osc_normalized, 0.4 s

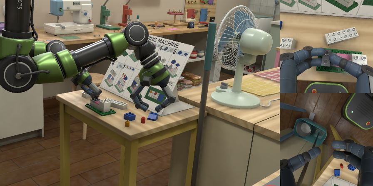R 400 -358 907, -1 1 -100, -59 81 1, 22, tips 0 -20 130, 12 19 130, -12 19 130. L 465 40 830, 64 3 -77, 0 -100 -4, 9, tips 0 14 129, 12 -12 131, -12 -13 130. Base. Camera -342 -1149 1323, 62 72 -32, 77 -64 6

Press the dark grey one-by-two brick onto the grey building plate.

[0.000, 0.000, 0.000, 0.000, 0.000, 0.000, 0.65, 0.000, 0.000, 0.000, 0.000, 0.000, 0.000, 0.000, 0.000, 0.000, 0.000, 0.008, -0.004, 0.086, -0.044, 0.049, 1.00, 0.000, -0.005, -0.008, 0.000, 0.000, 0.000, 0.000, -0.001, 0.006, 0.000, 0.000, 0.000]
